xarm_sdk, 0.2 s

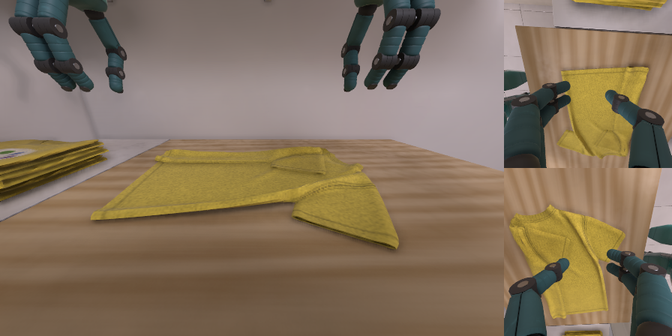R 449 -156 181, -1 0 -100, -100 1 1, 55, tips 0 -37 145, 12 36 146, -12 36 147. L 460 224 180, 0 1 -100, 100 0 0, 51, tips 0 34 146, 12 -34 147, -12 -34 147. Base. Head 0 22. Camera 187 0 152, 93 0 -38, 0 -100 0
right.set_servo_cartesian([449.0, -156.4, 180.8, 179.6, 0.3, -90.7])
right.set_gripper_position(371)
right.move_thumb(0.0, -36.5, 145.1)
right.move_index(11.5, 35.6, 146.3)
right.move_middle(-11.5, 35.7, 146.5)
left.set_servo_cartesian([460.0, 224.4, 179.5, -180.0, -0.5, 89.9])
left.set_gripper_position(345)
left.move_thumb(0.0, 34.5, 145.9)
left.move_index(11.5, -33.8, 146.6)
left.move_middle(-11.5, -33.8, 146.8)
base.move(0.0, 0.0, 0.0)
head.move(0.0, 22.1)

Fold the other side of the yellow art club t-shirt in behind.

right.set_servo_cartesian([441.9, -155.0, 175.3, 179.6, -0.2, -91.7])
right.set_gripper_position(361)
right.move_thumb(0.0, -36.1, 145.1)
right.move_index(11.5, 35.2, 146.4)
right.move_middle(-11.5, 34.7, 146.5)
left.set_servo_cartesian([454.9, 221.4, 174.5, -179.7, -0.2, 90.2])
left.set_gripper_position(340)
left.move_thumb(0.0, 34.8, 145.9)
left.move_index(11.5, -33.4, 146.6)
left.move_middle(-11.5, -32.8, 146.8)
base.move(-0.1, 0.0, 0.0)
head.move(-0.1, 22.2)
